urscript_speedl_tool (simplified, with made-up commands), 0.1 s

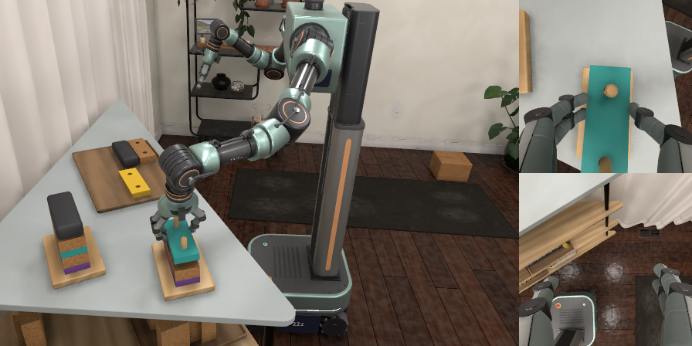R -227 577 1858, -34 94 0, -1 0 100, 126, tips 0 -75 146, 12 74 147, -12 74 147. L -167 642 852, -12 94 33, 93 -1 36, 51, tips 0 38 145, 12 -30 146, -12 -31 146. Base. Camera 1546, 3 48 87, 100 -5 0

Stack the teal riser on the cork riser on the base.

right: speedl(in_tool([0.000, 0.000, 0.000, 0.00, 0.00, 0.00]), a=5)
right: rq_move(0)
right: set_thumb([0.000, 0.000, 0.000])
right: set_index([0.000, 0.000, 0.000])
right: set_middle([0.000, 0.000, 0.000])
left: speedl(in_tool([-0.012, 0.000, 0.038, 0.00, 0.00, 0.00]), a=5)
left: rq_move(181)
left: set_thumb([0.000, 0.000, 0.000])
left: set_index([0.000, 0.000, 0.000])
left: set_middle([0.000, 0.000, 0.000])
set_base([0.000, 0.000, 0.00])
